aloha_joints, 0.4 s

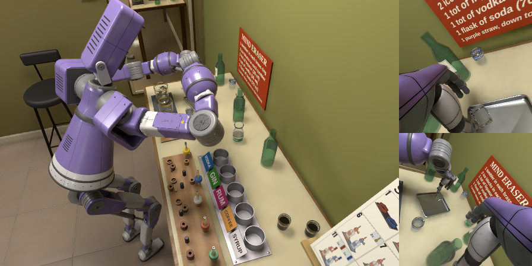R joints 144 72 -90 131 89 -75 42, 429 -200 270, 1 0 -100, 94 33 1, 96, tips 15 -12 123, 21 106 124, 4 107 125, -13 107 122. L joints 96 13 -61 72 33 -82 53, 666 31 91, -1 0 -100, -100 -8 1, 53, tips 15 -13 125, 24 -81 125, 6 -81 126, -10 -41 66. Torso joints 417. Base. Camera -255 -922 956, 49 54 -69, 71 -70 -4
[1.670, 0.230, -1.066, 1.261, 0.573, -1.433, 0.920, 0.55, 0.015, -0.013, 0.125, 0.024, -0.081, 0.125, 0.006, -0.081, 0.126, -0.010, -0.041, 0.066, 2.521, 1.253, -1.577, 2.280, 1.545, -1.317, 0.739, 1.00, 0.015, -0.012, 0.123, 0.021, 0.106, 0.124, 0.004, 0.107, 0.125, -0.013, 0.107, 0.122, 0.417, 0.000, 0.000, 0.000]

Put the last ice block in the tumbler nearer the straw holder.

[1.631, 0.231, -1.080, 1.261, 0.535, -1.399, 0.944, 0.55, 0.015, -0.013, 0.125, 0.024, -0.080, 0.125, 0.006, -0.081, 0.125, -0.010, -0.041, 0.066, 2.521, 1.253, -1.577, 2.280, 1.545, -1.317, 0.739, 1.00, 0.015, -0.012, 0.124, 0.021, 0.106, 0.124, 0.004, 0.107, 0.125, -0.013, 0.107, 0.122, 0.417, 0.000, 0.000, 0.000]
